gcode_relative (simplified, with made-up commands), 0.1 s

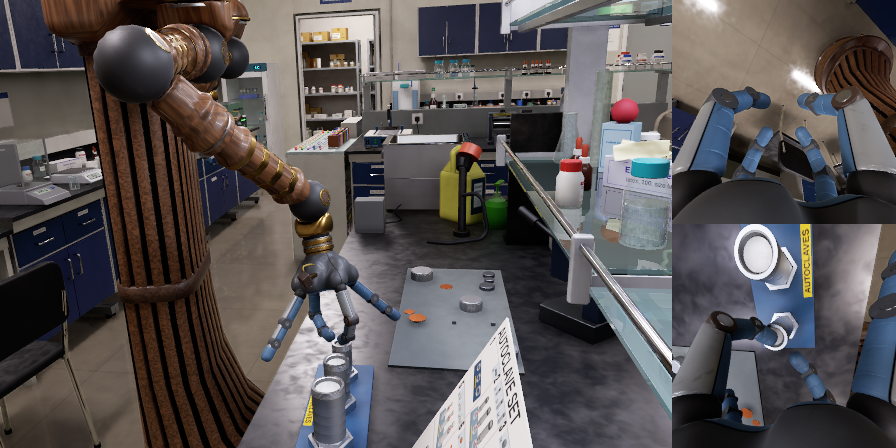R 341 -551 84, 14 -26 -96, -44 85 -29, 32, tips 0 -26 163, 146 0 158, 0 26 163, -144 0 159. L -57 636 284, 0 0 -100, 90 -43 0, 60, tips 0 40 179, 39 0 178, 0 -39 178, -39 0 178. Base. Camera 307 -1538 606, 4 96 -27, 100 -6 -4

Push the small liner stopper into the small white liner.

T1 G91 G1 X0.1 Y-0.1 Z-5.8 A0.0 B0.0 C0.0 S31.6
T2 G91 G1 X0.0 Y0.0 Z0.0 A0.0 B0.0 C0.0 S59.4
